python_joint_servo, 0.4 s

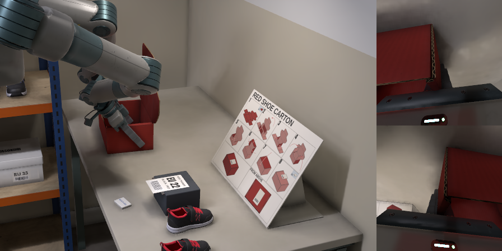R joints 62 -4 -115 82 30 -87 126, 573 64 35, 57 -21 -79, 34 94 0, 9. L joints 77 -18 136 90 149 60 48, 656 290 22, 55 -20 -81, 34 94 0, 9. Torso joints 890. Base. Camera -313 -1428 898, 54 73 -42, 81 -58 3
right.servo_j([1.079, -0.064, -2.011, 1.433, 0.526, -1.512, 2.205])
right.gripper.move(0.009)
left.servo_j([1.347, -0.315, 2.370, 1.577, 2.599, 1.052, 0.833])
left.gripper.move(0.009)
torso.move(0.890)
base.move(0.000, 0.000, 0.000)

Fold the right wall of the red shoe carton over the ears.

right.servo_j([1.056, -0.065, -2.017, 1.391, 0.507, -1.475, 2.197])
right.gripper.move(0.008)
left.servo_j([1.309, -0.297, 2.379, 1.532, 2.654, 1.067, 0.803])
left.gripper.move(0.008)
torso.move(0.888)
